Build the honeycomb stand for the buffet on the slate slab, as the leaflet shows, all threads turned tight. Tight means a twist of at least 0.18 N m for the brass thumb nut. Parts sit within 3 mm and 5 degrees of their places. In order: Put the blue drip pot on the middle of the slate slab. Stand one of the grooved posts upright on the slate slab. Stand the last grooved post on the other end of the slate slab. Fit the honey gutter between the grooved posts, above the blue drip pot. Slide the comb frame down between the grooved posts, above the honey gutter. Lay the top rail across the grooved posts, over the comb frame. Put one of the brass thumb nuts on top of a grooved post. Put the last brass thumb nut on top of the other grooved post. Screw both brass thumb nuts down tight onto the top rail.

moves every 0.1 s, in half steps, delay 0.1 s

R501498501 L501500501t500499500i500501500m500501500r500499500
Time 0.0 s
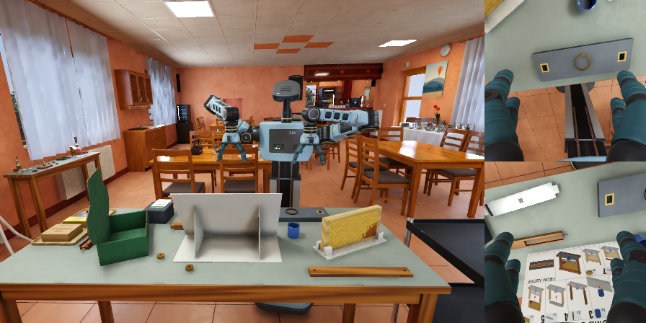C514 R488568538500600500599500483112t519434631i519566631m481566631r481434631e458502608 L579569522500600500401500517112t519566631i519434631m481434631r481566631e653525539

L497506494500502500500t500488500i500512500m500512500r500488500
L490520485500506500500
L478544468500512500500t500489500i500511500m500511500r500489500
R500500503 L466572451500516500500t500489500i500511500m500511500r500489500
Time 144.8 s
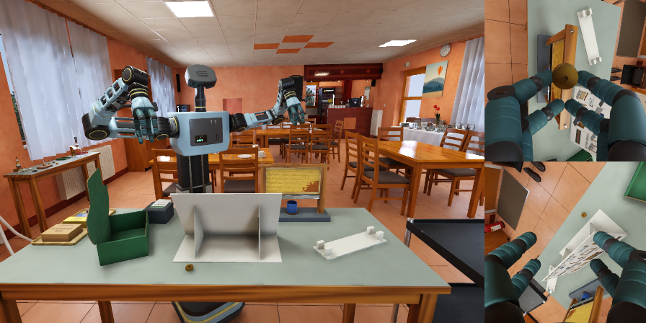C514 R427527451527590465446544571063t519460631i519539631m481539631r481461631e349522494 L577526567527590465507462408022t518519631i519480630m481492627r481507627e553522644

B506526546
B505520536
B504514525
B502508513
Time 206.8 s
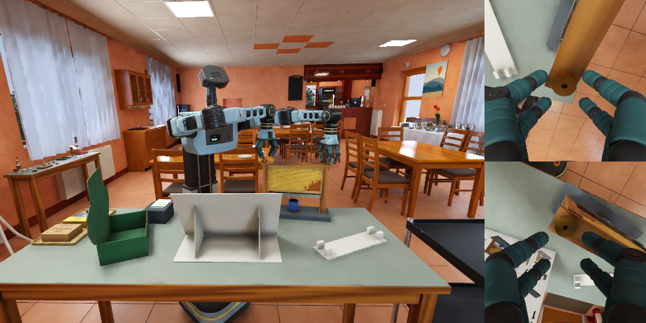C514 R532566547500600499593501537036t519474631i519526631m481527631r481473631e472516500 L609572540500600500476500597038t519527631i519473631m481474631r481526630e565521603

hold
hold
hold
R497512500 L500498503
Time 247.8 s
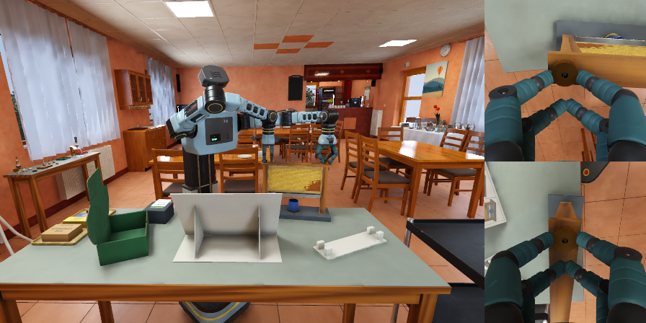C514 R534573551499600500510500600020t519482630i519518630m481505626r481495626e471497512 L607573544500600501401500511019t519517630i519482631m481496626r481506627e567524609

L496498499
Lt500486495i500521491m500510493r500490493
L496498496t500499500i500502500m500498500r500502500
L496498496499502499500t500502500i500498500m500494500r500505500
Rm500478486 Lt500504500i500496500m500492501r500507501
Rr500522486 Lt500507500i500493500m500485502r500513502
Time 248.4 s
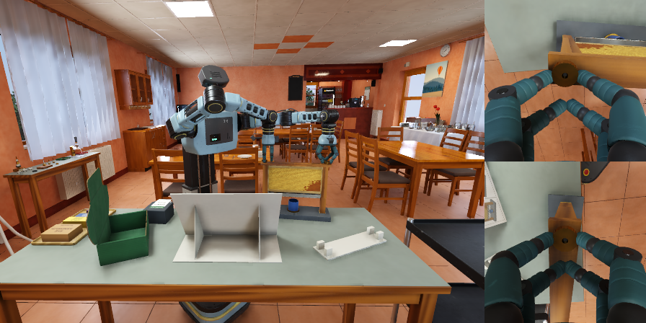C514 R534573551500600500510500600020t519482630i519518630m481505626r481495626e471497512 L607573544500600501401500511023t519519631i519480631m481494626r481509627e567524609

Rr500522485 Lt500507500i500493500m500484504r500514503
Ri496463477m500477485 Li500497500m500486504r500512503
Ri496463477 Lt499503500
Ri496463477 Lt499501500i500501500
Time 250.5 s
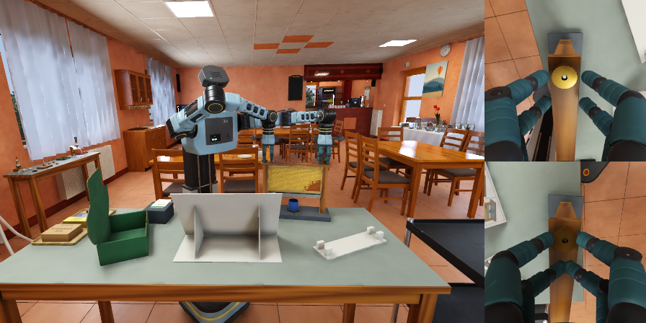C514 R534573551499600500510500600020t519482630i519518630m481505626r481495626e471497512 L602572539500600500489500401035t518526631i519474631m481475631r481526631e567524607

Ri496463477
Ri496463477
Ri496463477
Ri496463477
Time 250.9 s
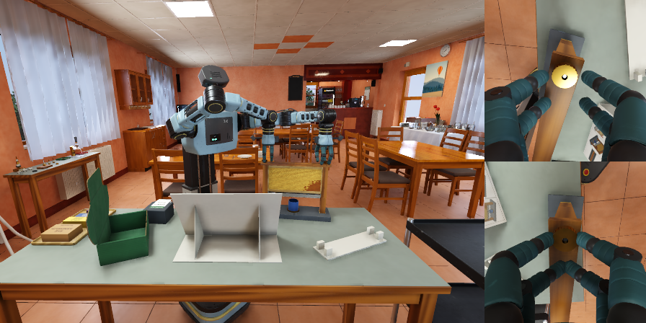C514 R534573551499600500510500600020t519482630i519518630m481505626r481495626e471497512 L602572538500600501508501400035t518526631i519474631m481475631r481526631e566523606

Ri496463477
Ri496463477 L497500500497500500500
Ri496463477 L496502502
Ri496463477
Ri496463477 L496502502
Ri496463477
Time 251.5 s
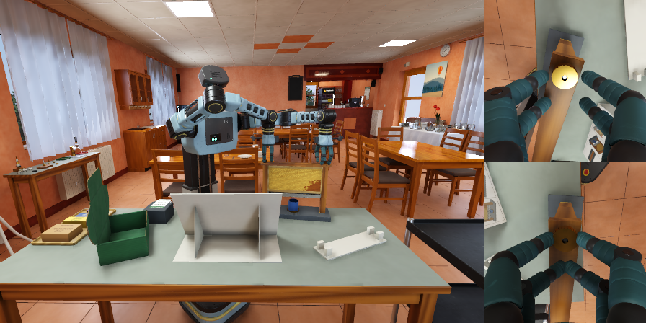C514 R534573551499600500510500600020t519482630i519518630m481505626r481495626e471497512 L602573538500600500508500400035t518526631i519474631m481475631r481526631e566524606

Ri496463477 Lt500496500i500505500m500504500r500496500
Ri496463477
Ri496463477 Lt500496500i500505500m500504500r500496500
Ri496463477 Lt500496500i500505500m500504500r500496500
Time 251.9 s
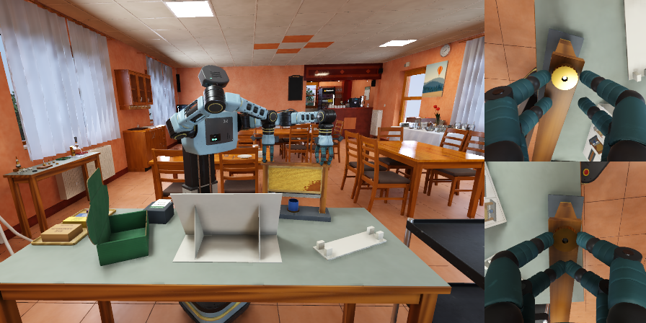C514 R534573551499600500510500600020t519482630i519518630m481505626r481495626e471497512 L602573538500600500508500400029t519523631i519477631m481477631r481523631e566524606

Ri496463477 Lt500496500i500505500m500504500r500496500
Ri496463477 Lt500496500i500500499m500504500r500496500
Ri496463477 Lt500499500i500503499m500501500r500499500
Ri496463477 Lt500496498i500508497m500505498r500495498
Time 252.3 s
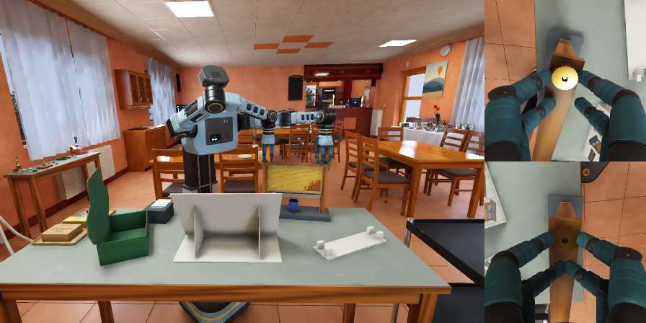C514 R534573551500600500510500600020t519482630i519518630m481505626r481495626e471497512 L602573538500600500508500400025t519520631i519479632m481481631r481519631e566524606

Ri496463477 Lt500494498i500514496m500509497r500491497
Ri496463477 Lt500492497i500515495m500510496r500489496
Ri496463477 Li500515495m500508497
Ri496463477 Lt500491497
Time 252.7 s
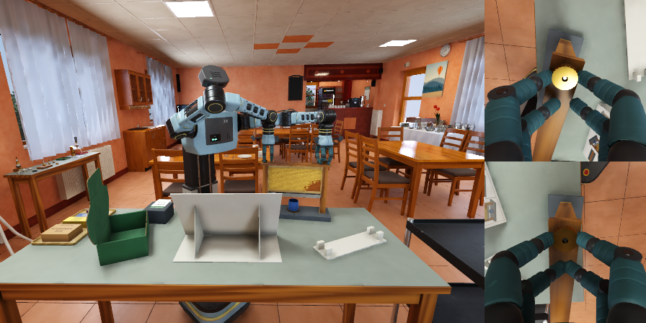C514 R534573551499600500510500600020t519482630i519518630m481505626r481495626e471497512 L602573538500600500508500400023t519519631i519480631m481488628r481512628e566524606

Ri496463477 Lm500502500
Ri496463477 Lr500499500
Ri496463477
Ri496463477
Ri496463477
Ri496463477 L496498502500502500500t500486495i500523491m500508496r500492496
Ri496463477 Lt500479491i500534483m500519489r500481489
Ri496463477 L496498502500504500500t500476489i500538479m500522486r500478486
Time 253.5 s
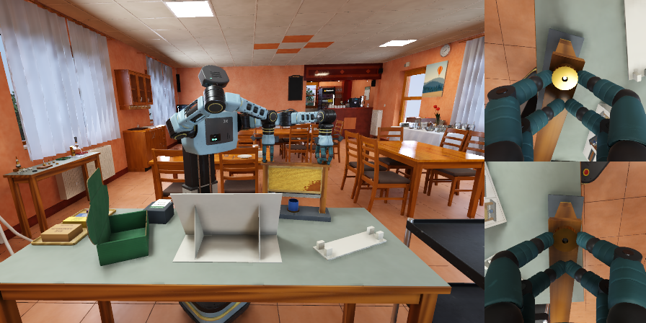C514 R534573551499600500510500600020t519482630i519518630m481505626r481495626e471497512 L602573538500600500507500400022t519519630i519480631m481494627r481506626e566524606

Ri496463477 Lt500475488m500522486
Ri496463477 L496498502500506500500
Ri496463477 L496498502499512499500
Ri495463477 L496498502499518499500
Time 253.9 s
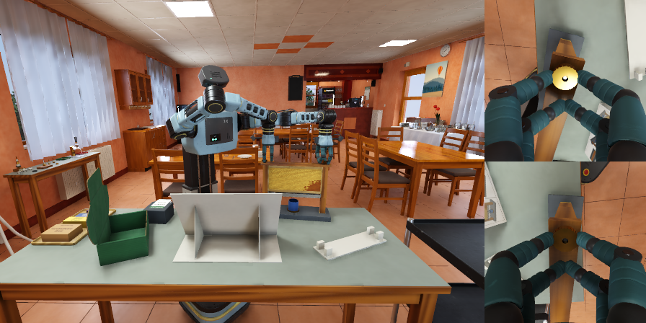C514 R534573551500600500510500600020t519482630i519518630m481505626r481495626e471497512 L602573538499600500505500400021t519518630i519481631m481495626r481505626e566524606

Ri495463477 L496498504499524499500
Ri495463477 L496498504500526500500
Ri495463477 L497498506500528500500
Ri495463477 L497498506500528500500
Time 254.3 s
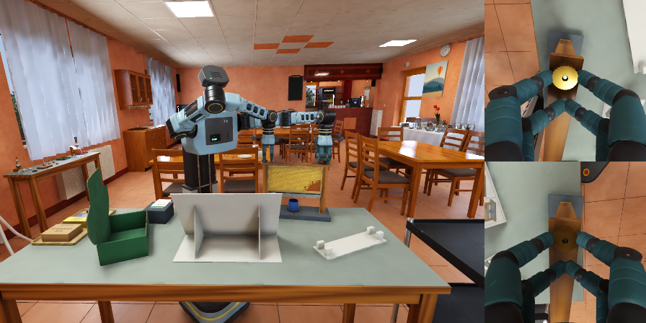C514 R534573551500600500510500600020t519482630i519518630m481505626r481495626e471497512 L602573539500600500494500400021t519518630i519481631m481495626r481505626e567524607

Ri495463477 L496496504500530500500
Rt501524489i495463477 L496496504500524500500
Ri495463477 L496496502500516500500
Ri495463477 L496498502
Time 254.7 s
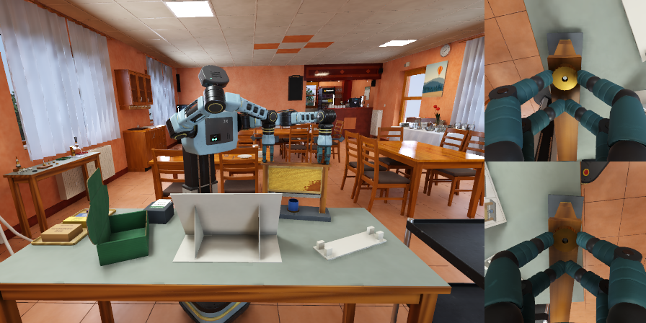C514 R534573551499600500510500600020t519482630i519518630m481505626r481495626e471497512 L602573539500600500479500402020t519518630i519481631m481495626r481505626e567524608

Ri495463477
Ri495463477
Ri495463477
Ri496463477 L496498502499502499500
Ri496463477 L496498502499510499500t499476489i501538479
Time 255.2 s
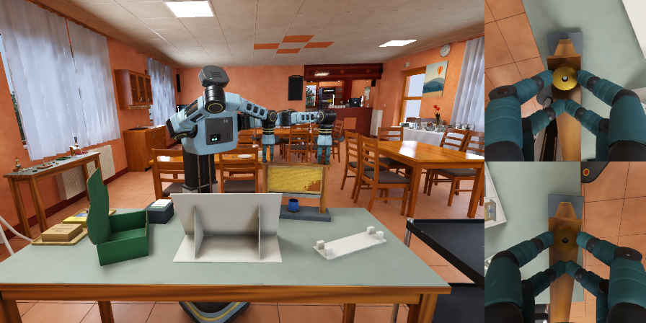C514 R534573551500600500510500600020t519482630i519518630m481505626r481495626e471497512 L602573539499600500476500403020t519518630i519481631m481495626r481505626e567524608

Ri496463477 L497498503500520500500
Ri496463477 L497498506500528500500
Ri496463478 L497498506500532500500
Ri496463478 L497498506500532500500
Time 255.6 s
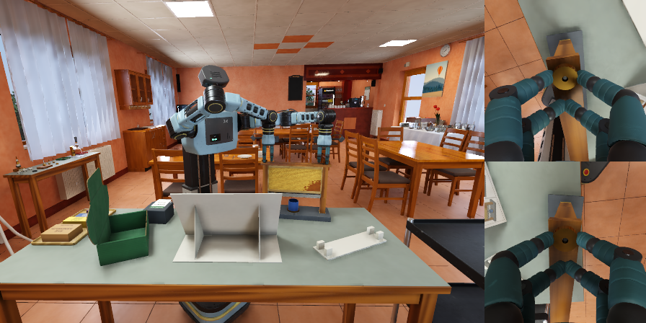C514 R534573551500600500510500600020t519482630i519518630m481505626r481495626e471497512 L602573540500600500466500406020t519518630i519481631m481495626r481505626e567524608

Ri496463477 L499498504500532500500i501537479
Ri496463477 L499498504500534500500i501538478
Ri496463477 L499498504500532500500i501538478
Ri496463477 L497498503500526500500i501538478
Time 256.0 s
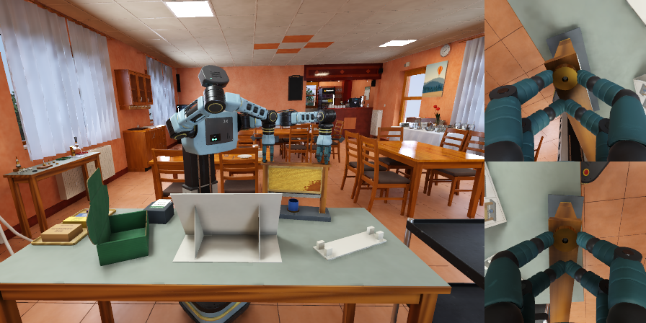C514 R534573551499600500510500600020t519482630i519518630m481505626r481495626e471497512 L603573541500600500450500413020t520518630i519481631m481495626r481505626e567524609

Ri496463477 Li501537478
Ri496463477 Li502537478
Ri496463477 Li502537478
Ri496463477 Li502537478
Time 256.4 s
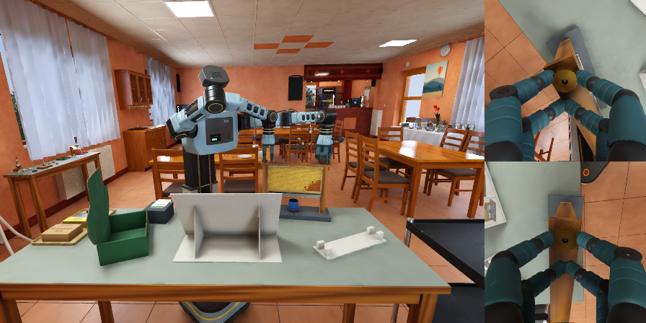C514 R534573551499600500510500600020t519482630i519518630m481505626r481495626e471497512 L603573541500600500443500418019t519517630i519482631m481495626r481505626e567524609

Ri496463477 Li502537478
Ri496463477 L494498500500500500500i502537478
Ri496463477 Li502537478
Ri496463477 Li502537478
Ri496463477 Li502537478
Ri496463477 Li502537478
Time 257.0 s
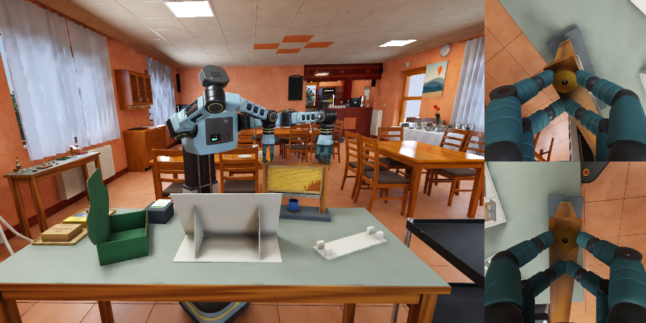C514 R534573551499600500510500600020t519482630i519518630m481505626r481495626e471497512 L603573541500600500443500418019t519517630i519482631m481495626r481505626e567524608

Ri496463477 Li502537478
Rm500478485 Lm500520486
Rm500479485r500521485
Rm500478485 Lt499482492i500530485m500514490r500486490
Rr500522485 L492498503t500494498i500511496m500503497r500497497
Ri500463478 L490498505t500501500i500499500m500496500r500504500
Lt500503500i500497500m500494501r500506501
Ri496463478 Lt500505500i500495500m500493501r500508501
Ri497463477m500477485 Lt499507500i500494500m500486503r500514503
Ri497463477 Lt499507501i500494500m500486504r500514504
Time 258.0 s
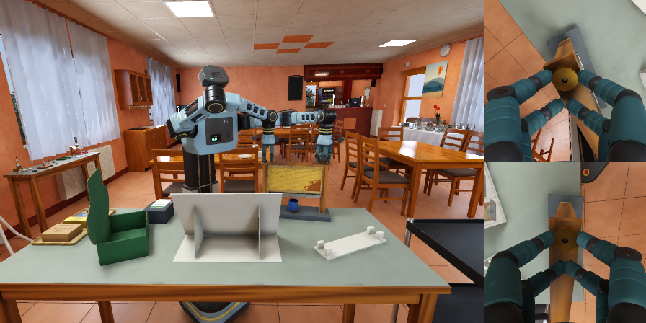C514 R534573551500600500510500600020t519482630i519518630m481505626r481495626e471497512 L603573541500600500443500418027t519521630i519478631m481489626r481510626e567524609

Ri497463478 L494498500t499502501i500498500r500511504
Ri497463478 Lm500493503r500507503
Ri497463477
Ri497463477 Li500501500m500498501
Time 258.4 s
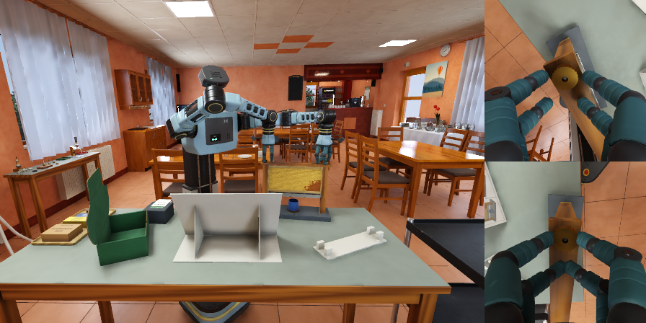C514 R534573551499600500510500600020t519482630i519518630m481505626r481495626e471497512 L603573541500600500443500418035t518525631i519474631m481475631r481524631e567524609

Ri497463478 L496496502
Ri497463478 L494496500500496500500
Ri497463478 L492494500499476499500
Ri497463478 L489494497499452499500
Ri497463478 L489494495499432499500
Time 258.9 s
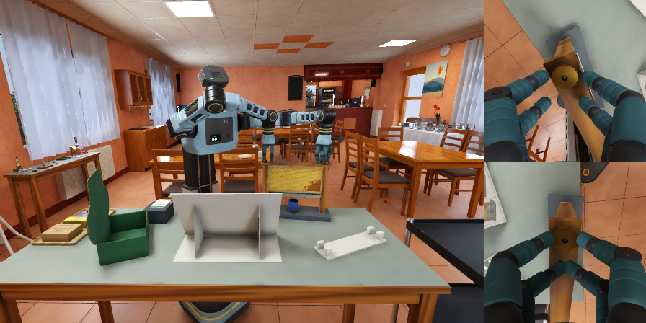C514 R534573551499600500510500600020t519482630i519518630m481505626r481495626e471497512 L602573541500600500449500414034t518525631i519474631m481474631r481525631e567524609

Ri497463478 L490496490500424500500
Ri497463478 L490498488500422500500
Ri497463478 L493498487500426500500
Ri497463478 L494498492500446500500
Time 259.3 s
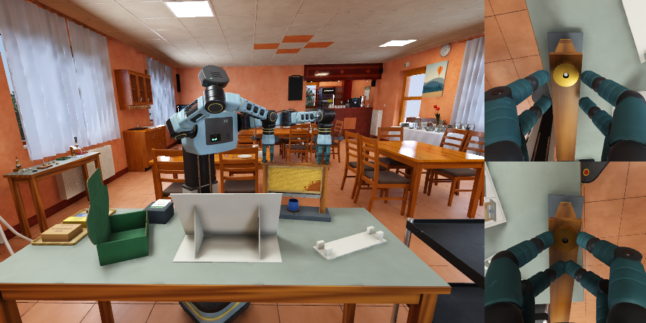C514 R534573551499600500510500600020t519482630i519518630m481505626r481495626e471497512 L601572539500600500489500401034t518525631i519474631m481474631r481525631e567524608

Rt500524489i497463478 L496498496500470500500
Ri497463478
Ri497463478
Ri497463478
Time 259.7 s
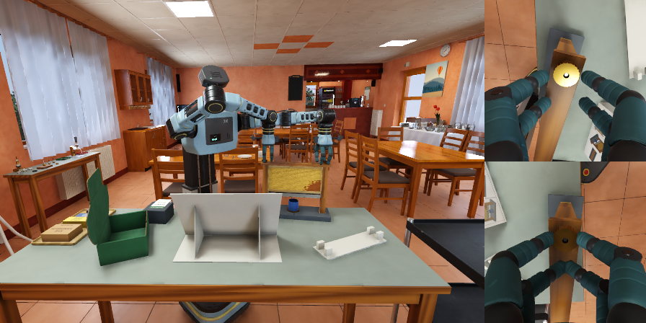C514 R534573551499600500510500600020t519482630i519518630m481505626r481495626e471497512 L601572538500600500507500400034t518525631i519474631m481474631r481525631e567524607

Ri497463478 L496498502
Ri497463478
Ri497463478 L499500501
Ri497463478 L500502500
Ri497463478 L499502499
Ri497463478
Ri497463478
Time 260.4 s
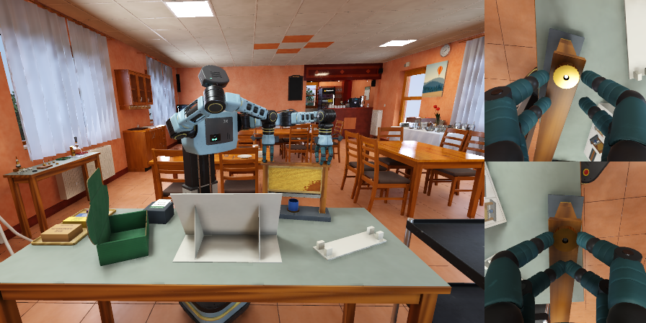C514 R534573551499600500510500600020t519482630i519518630m481505626r481495626e471497512 L602573538500600500507500400034t518525631i519474631m481474631r481525631e567524607

Ri497463478
Ri497463478 Lt500495500i500505500m500506500r500495500
Ri497463478
Ri497463478 Lt500495500i500505500r500495500
Ri497463478 Lt500495500i500505500m500505500r500494500
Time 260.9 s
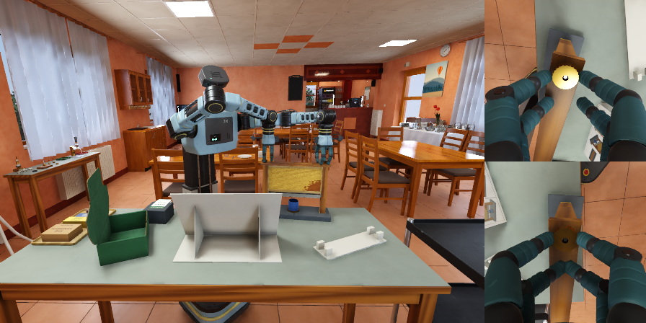C514 R534573551499600500510500600020t519482630i519518630m481505626r481495626e471497512 L602573538500600500507500400027t518521631i519478631m481479631r481522631e567524607

Ri497463478 Lt500498499i500502499m500502499r500498499
Ri497463478 Lt500496499i500507498m500507498r500494498
Ri497463478 Lt500493497i500512496m500510496r500490496
Ri497463478 Lt500491497i500513496m500511496r500489496
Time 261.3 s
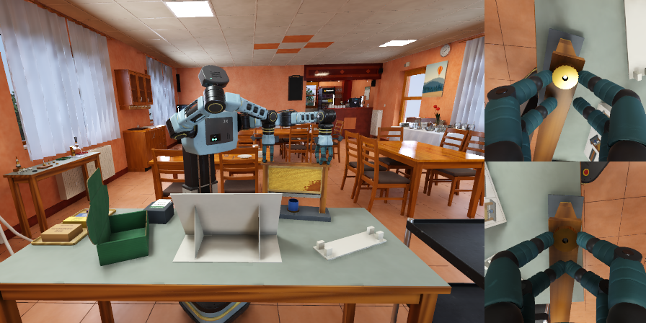C514 R534573551499600500510500600020t519482630i519518630m481505626r481495626e471497512 L602573538500600500507500400024t518520631i519480631m481484630r481517630e567524607

Ri497463478 Lt500490497i500514496m500509497r500491497
Ri497463478
Ri497463478 L496498502
Ri497463478 Lr500499500
Ri498463478
Ri498463478
Ri498463478 Lt500488496i500517494m500505498r500495498
Ri498463478 Lt500481492i500528486m500515491r500485491
Ri498463478 Lt500475488i500536479m500522485r500477485
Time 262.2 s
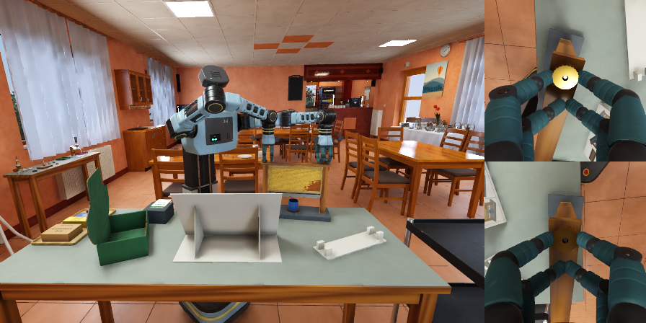C514 R534573551499600500510500600020t519482630i519518630m481505626r481495626e471497512 L602573538500600500507500400022t518519631i519481631m481494627r481506627e567524607

Ri498463478 L496498502500502500500
Ri498463478 L496498502500504500500t500474488i500536479m500522486r500478486
Ri498463478 L497498503500510500500
Ri498463478 L496498504500514500500
Ri498463478 L496498504499518499500
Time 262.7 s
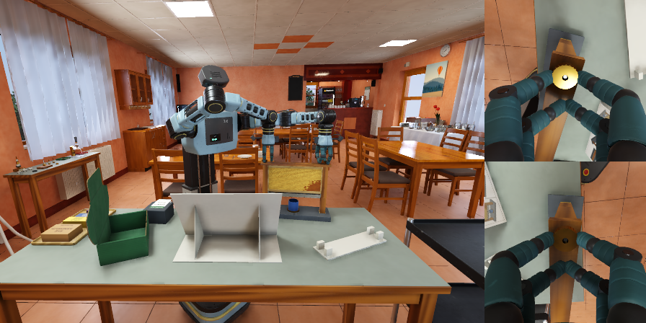C514 R534573551500600500510500600020t519482630i519518630m481505626r481495626e471497512 L602573538499600500504500400020t518518630i519481631m481495626r481505626e567524607

Ri498463478 L497498506499522499500
Ri498463478 L497498506500524500500
Ri498463478 L499498504501524499500
Ri498463478 L499498504501518499500
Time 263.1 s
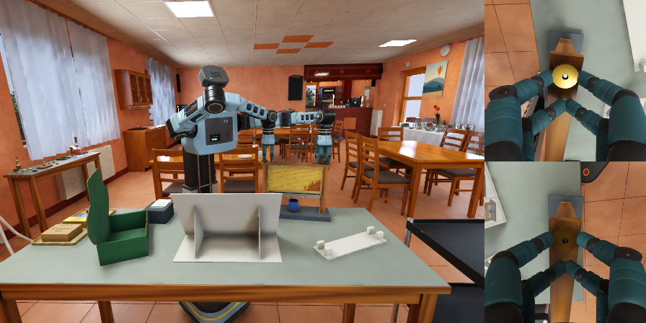C514 R534573551500600500510500600020t519482630i519518630m481505626r481495626e472497512 L601573539500600499493499400020t518518630i519481631m481495626r481505626e567524608

Ri498463478
Ri498463478
Ri498463478
Ri498463478
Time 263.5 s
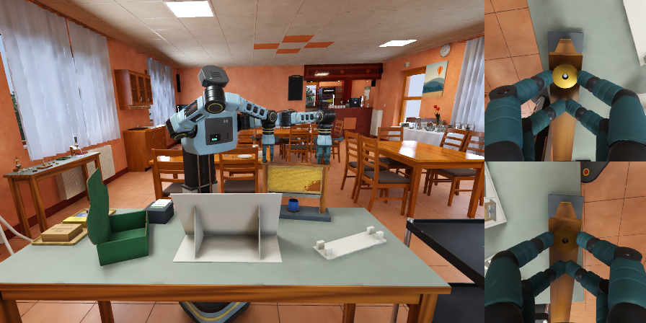C514 R534573551500600500510500600020t519482630i519518630m481505626r481495626e472497512 L601573539500600500486500401020t518518630i519481631m481495626r481505626e567524608

Ri498463478
Ri498463478 L496498502500500500500
Ri498463478
Ri498463478
Ri498463478
Ri498463478 L499498501t500485494i500524489m500514492r500486492
Ri498463478 Lt500498499i500504499m500502499r500498499
Ri498463478 L501496501499502499500t500502500i500498500m500498500r500502500
Ri498463478 Lt500503500i500496500m500495500r500504500
Ri498463478 Lt500506500i500494500m500489501r500511501
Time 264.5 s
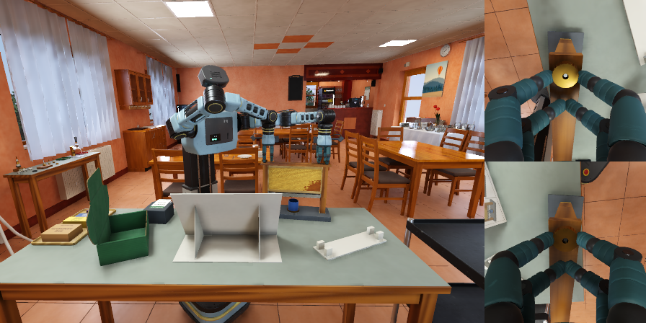C514 R534573551500600500510500600020t519482630i519518630m481505626r481495626e472497512 L601573539500600500486500401023t519520630i519480631m481494627r481507627e567524608

Ri498463478 Lt500506500i500494500m500486503r500513503
Ri498463478 Li500497500m500487503r500513503
Ri498463478 Lt500500501m500491503r500509503
Ri498463478 Li500501500m500494502
